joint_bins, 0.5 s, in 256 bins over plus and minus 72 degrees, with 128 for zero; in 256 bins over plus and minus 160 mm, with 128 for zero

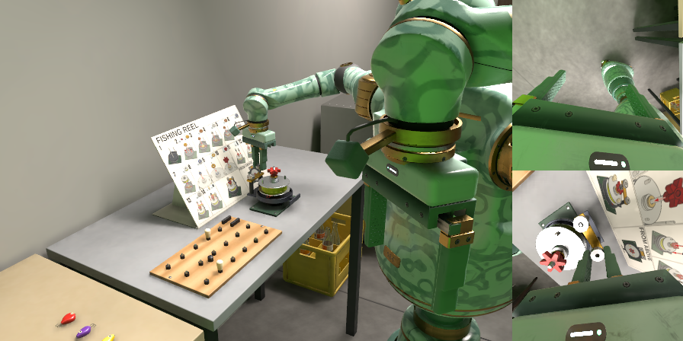R joints 100 110 -108 97 -120 92 -65, 244 -632 116, 0 1 -100, 42 -91 -1, 23. L joints -3 133 18 105 164 -102 55, 390 372 401, 0 0 -100, 0 -100 0, 110. Torso joints 366. Base. Camera 639 707 670, -25 -89 -38, -96 29 -4

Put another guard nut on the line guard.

128 128 126 128 129 126 129 25 128 128 128 128 128 128 128 255 128 128 128 128
